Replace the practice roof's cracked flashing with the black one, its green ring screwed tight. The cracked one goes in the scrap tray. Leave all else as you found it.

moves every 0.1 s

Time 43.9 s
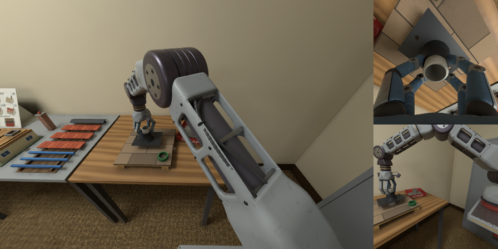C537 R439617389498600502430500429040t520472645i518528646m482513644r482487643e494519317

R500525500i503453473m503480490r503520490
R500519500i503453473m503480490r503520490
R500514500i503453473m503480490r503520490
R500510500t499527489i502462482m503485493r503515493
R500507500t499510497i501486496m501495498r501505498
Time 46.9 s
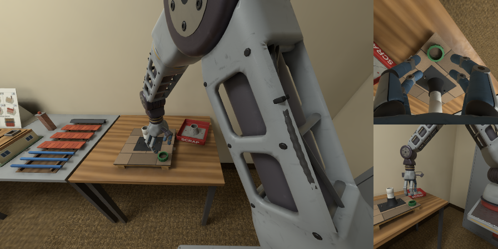C537 R467616360500600501430500429059t519463647i518538647m482537647r482463646e510493299

R502531499
R500523500
R500514500
R499508500
hold
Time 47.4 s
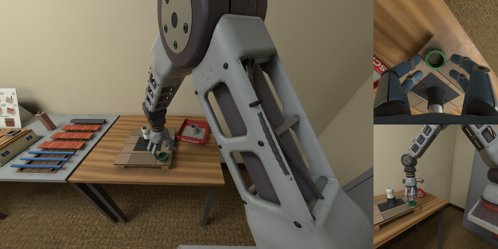C537 R467625360500600500430500429059t519463647i518538647m482537647r482463646e507497304

R500501500
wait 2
R500503500
R500507500
R500514501
R499519501t500502500i500498500m500498500r500502500
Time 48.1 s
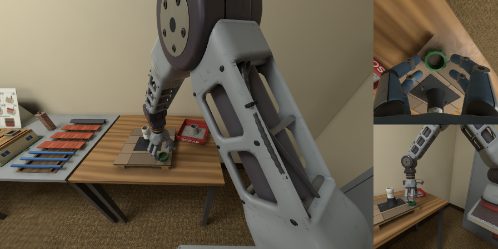C537 R467628360500600500430500429059t519463647i518538647m482537647r482463646e506499305

R499520500t500505500i500495500m500495500r500505500
R500516500t500509500i500491500m500491500r500508500
R501510500t500510500i500489500m500489500r500511500
R500506500t500504500i500496500m500496500r500504500
Rt500509497i500486496m500486496r500513497
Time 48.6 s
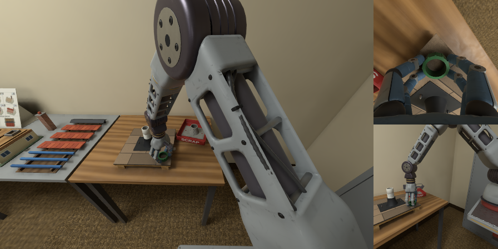C537 R467634360500600500430500429045t519470647i518531647m482530647r482470647e504502308

Rt500522492i500468488m500469488r500530489
Rt500533485i500454476m500455477r500545477
hold
R500499500
R500493500i500456478r500543479
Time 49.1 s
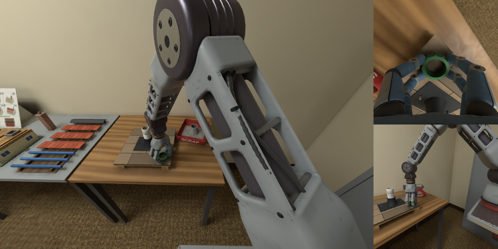C537 R467635360500600500430500429039t520473645i518528646m482527645r482473645e504502308

R500484500t498530487
R500468500
R499453501500499500500
R495444505500494500500
R489444512500486500500
